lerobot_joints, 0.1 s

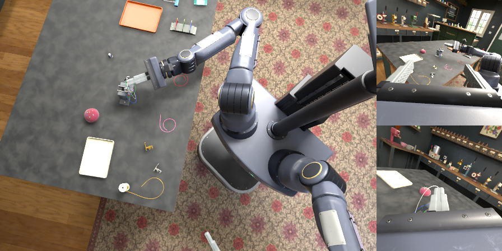R joints -34 -84 -71 139 19 -17 39, 297 -514 140, 92 -38 0, -33 -81 49, 0. L joints 5 41 9 75 58 89 75, 509 22 235, -24 -97 -7, -96 23 13, 110. Torso joints 445. Camera 374 -132 960, -14 -14 -98, -72 69 1
{"right_j1.pos": -34.3, "right_j2.pos": -84.2, "right_j3.pos": -70.7, "right_j4.pos": 139.0, "right_j5.pos": 19.1, "right_j6.pos": -16.7, "right_j7.pos": 39.3, "right_grip.pos": 0, "left_j1.pos": 5.3, "left_j2.pos": 41.4, "left_j3.pos": 9.3, "left_j4.pos": 75.2, "left_j5.pos": 57.6, "left_j6.pos": 88.6, "left_j7.pos": 74.5, "left_grip.pos": 100, "t1.pos": 445.0}

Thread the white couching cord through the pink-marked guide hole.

{"right_j1.pos": -34.3, "right_j2.pos": -84.2, "right_j3.pos": -70.7, "right_j4.pos": 139.0, "right_j5.pos": 19.1, "right_j6.pos": -16.7, "right_j7.pos": 39.3, "right_grip.pos": 1, "left_j1.pos": 5.3, "left_j2.pos": 41.4, "left_j3.pos": 9.3, "left_j4.pos": 75.2, "left_j5.pos": 57.6, "left_j6.pos": 88.6, "left_j7.pos": 74.5, "left_grip.pos": 100, "t1.pos": 445.0}
